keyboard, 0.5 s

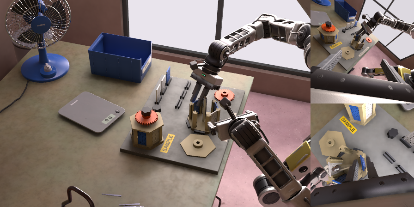R 148 1210 1515, -37 87 -32, -66 0 75, 23. L 218 1020 1185, -7 50 87, 96 -21 20, 110. Base. Camera 2006, 0 63 78, 100 1 0

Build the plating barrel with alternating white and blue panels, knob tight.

R> a3 r17 w3 q1
